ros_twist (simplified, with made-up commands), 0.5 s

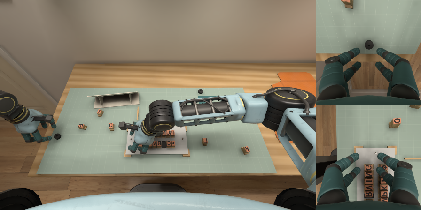R 312 85 876, 0 42 -91, 100 1 0, 38, tips 19 -27 131, 19 27 131, -19 27 131, -19 -27 131. L 353 452 864, 0 0 -100, -100 0 0, 34, tips 19 25 131, 19 -26 131, -19 -25 131, -19 25 131. Base. Head 0 57. Camera 123 2 1428, 54 0 -84, 0 -100 0

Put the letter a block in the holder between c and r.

right_twist: {linear: {x: -0.012, y: -0.205, z: 0.011}, angular: {x: 0.00, y: 0.00, z: 0.12}}
right_gripper: {position: 0.038}
right_thumb: {thumb_x: 0.000, thumb_y: 0.000, thumb_z: 0.000}
right_index: {index_x: 0.000, index_y: 0.000, index_z: 0.000}
right_middle: {middle_x: 0.000, middle_y: 0.000, middle_z: 0.000}
right_ring: {ring_x: 0.000, ring_y: 0.000, ring_z: 0.000}
left_twist: {linear: {x: 0.000, y: -0.001, z: 0.000}, angular: {x: 0.00, y: 0.00, z: 0.00}}
left_gripper: {position: 0.034}
left_thumb: {thumb_x: 0.000, thumb_y: 0.000, thumb_z: 0.000}
left_index: {index_x: 0.000, index_y: 0.000, index_z: 0.000}
left_middle: {middle_x: 0.000, middle_y: 0.000, middle_z: 0.000}
left_ring: {ring_x: 0.000, ring_y: 0.000, ring_z: 0.000}
cmd_vel: {linear: {x: 0.000, y: 0.000}, angular: {z: 0.000}}
head: {pan: 0.00, tilt: 0.00}
